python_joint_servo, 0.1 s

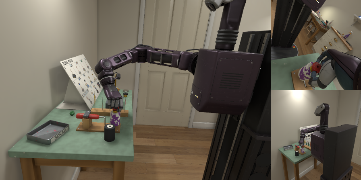R joints 94 32 -105 89 132 -70 -85, 440 -40 94, 0 1 -100, -64 77 1, 14, tips 14 21 90, 15 58 92, 6 38 52, -8 36 47, -18 35 43. Torso joints 605. Base. Camera 338 602 400, 3 -95 -30, -100 -5 7
arm.servo_j([1.642, 0.560, -1.836, 1.560, 2.302, -1.215, -1.484])
arm.gripper.move(0.014)
arm.move_thumb(0.014, 0.021, 0.090)
arm.move_index(0.015, 0.058, 0.092)
arm.move_middle(0.006, 0.038, 0.052)
arm.move_ring(-0.008, 0.036, 0.047)
arm.move_little(-0.018, 0.035, 0.043)
torso.move(0.605)
base.move(0.000, 0.000, 0.000)

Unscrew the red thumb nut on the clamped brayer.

arm.servo_j([1.710, 0.660, -1.918, 1.729, 2.240, -0.927, -1.132])
arm.gripper.move(0.022)
arm.move_thumb(0.013, 0.015, 0.091)
arm.move_index(0.015, 0.064, 0.092)
arm.move_middle(0.006, 0.038, 0.054)
arm.move_ring(-0.008, 0.035, 0.048)
arm.move_little(-0.018, 0.034, 0.044)
torso.move(0.603)
